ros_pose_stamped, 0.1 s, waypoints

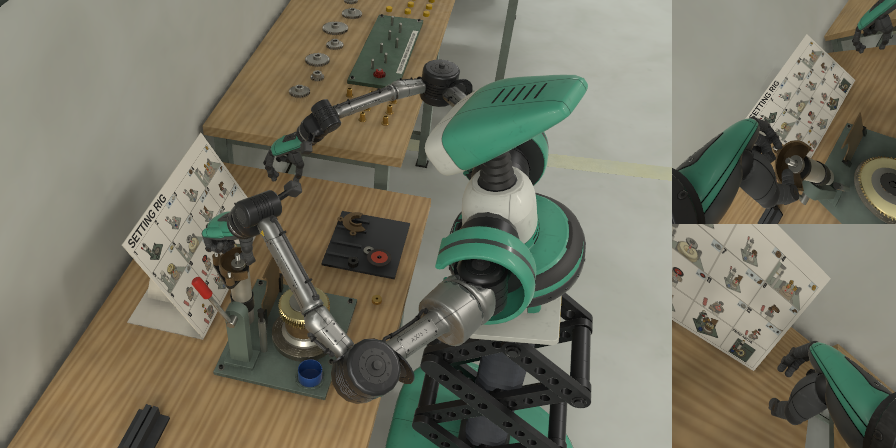R 596 -200 151, 0 0 -100, 100 0 0, 41, tips 15 19 124, 24 75 125, 7 75 125, -10 40 66, -22 39 60. L 547 244 303, 0 -1 -100, -88 47 0, 19, tips 17 -23 107, 17 -71 107, 6 -43 74, -10 -40 65, -21 -39 59. Base. Camera 88 1183 1321, 19 -71 -67, -96 -27 1
right_pose: {position: {x: 0.5961, y: -0.1995, z: 0.1515}, orientation: {x: 0.706, y: 0.708, z: 0.001, w: 0.000}}
right_gripper: {position: 0.0407}
right_thumb: {thumb_x: 0.0151, thumb_y: 0.0191, thumb_z: 0.1243}
right_index: {index_x: 0.0241, index_y: 0.0748, index_z: 0.1253}
right_middle: {middle_x: 0.0066, middle_y: 0.0748, middle_z: 0.1253}
right_ring: {ring_x: -0.0099, ring_y: 0.0400, ring_z: 0.0661}
right_little: {little_x: -0.0215, little_y: 0.0392, little_z: 0.0596}
left_pose: {position: {x: 0.5475, y: 0.2436, z: 0.3033}, orientation: {x: 0.516, y: -0.857, z: 0.003, w: 0.001}}
left_gripper: {position: 0.0192}
left_thumb: {thumb_x: 0.0168, thumb_y: -0.0228, thumb_z: 0.1069}
left_index: {index_x: 0.0168, index_y: -0.0708, index_z: 0.1073}
left_middle: {middle_x: 0.0061, middle_y: -0.0432, middle_z: 0.0738}
left_ring: {ring_x: -0.0097, ring_y: -0.0398, ring_z: 0.0651}
left_little: {little_x: -0.0212, little_y: -0.0390, little_z: 0.0592}
base: {forward: 0.0000, left: 0.0000, turn_left: 0.000}

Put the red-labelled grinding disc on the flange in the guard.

right_pose: {position: {x: 0.5960, y: -0.1995, z: 0.1514}, orientation: {x: 0.710, y: 0.705, z: 0.000, w: -0.003}}
right_gripper: {position: 0.0414}
right_thumb: {thumb_x: 0.0145, thumb_y: 0.0186, thumb_z: 0.1245}
right_index: {index_x: 0.0250, index_y: 0.0755, index_z: 0.1253}
right_middle: {middle_x: 0.0066, middle_y: 0.0754, middle_z: 0.1252}
right_ring: {ring_x: -0.0099, ring_y: 0.0401, ring_z: 0.0659}
right_little: {little_x: -0.0212, little_y: 0.0390, little_z: 0.0584}
left_pose: {position: {x: 0.5476, y: 0.2437, z: 0.3080}, orientation: {x: 0.516, y: -0.856, z: 0.002, w: 0.001}}
left_gripper: {position: 0.0201}
left_thumb: {thumb_x: 0.0165, thumb_y: -0.0227, thumb_z: 0.1066}
left_index: {index_x: 0.0168, index_y: -0.0709, index_z: 0.1072}
left_middle: {middle_x: 0.0061, middle_y: -0.0433, middle_z: 0.0739}
left_ring: {ring_x: -0.0097, ring_y: -0.0398, ring_z: 0.0659}
left_little: {little_x: -0.0213, little_y: -0.0392, little_z: 0.0587}
base: {forward: 0.0002, left: -0.0003, turn_left: 0.001}
